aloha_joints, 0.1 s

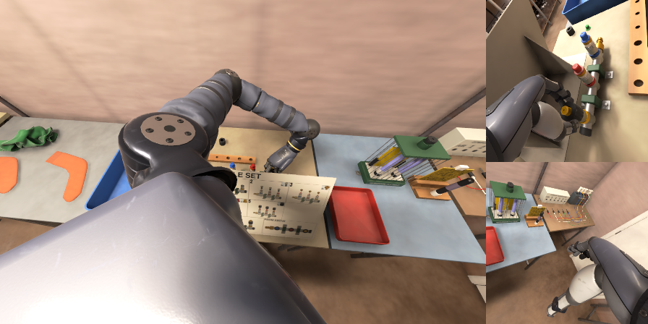R joints -2 119 21 113 104 -62 35, 476 -354 538, 0 0 -100, 100 0 0, 96, tips 15 -12 123, 21 106 124, 4 106 125, -13 107 122, -28 104 102. L joints 68 47 -97 90 100 -94 -139, 392 276 120, 0 -1 -100, 100 -2 0, 29, tips 16 -25 124, 24 -69 126, 6 -68 125, -10 -42 57, -22 -41 52. Torso joints 888. Base. Head 57 58. Camera 89 57 734, 29 44 -85, 83 -55 0
[1.179, 0.823, -1.701, 1.566, 1.739, -1.633, -2.425, 0.30, 0.016, -0.025, 0.124, 0.024, -0.069, 0.126, 0.006, -0.068, 0.125, -0.010, -0.042, 0.057, -0.022, -0.041, 0.052, -0.039, 2.082, 0.358, 1.974, 1.810, -1.075, 0.604, 1.00, 0.015, -0.012, 0.123, 0.021, 0.106, 0.124, 0.004, 0.106, 0.125, -0.013, 0.107, 0.122, -0.028, 0.104, 0.102, 0.888, 0.000, 0.000, 0.000, 0.987, 1.013]

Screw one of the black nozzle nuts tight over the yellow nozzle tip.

[1.222, 0.759, -1.782, 1.648, 1.556, -1.728, -2.679, 0.15, 0.016, -0.042, 0.120, 0.023, -0.059, 0.124, 0.006, -0.060, 0.122, -0.010, -0.043, 0.056, -0.021, -0.042, 0.051, -0.038, 2.081, 0.358, 1.974, 1.811, -1.076, 0.603, 1.00, 0.015, -0.012, 0.123, 0.021, 0.106, 0.124, 0.004, 0.106, 0.125, -0.013, 0.107, 0.122, -0.028, 0.104, 0.102, 0.887, 0.000, 0.000, 0.000, 0.986, 1.013]
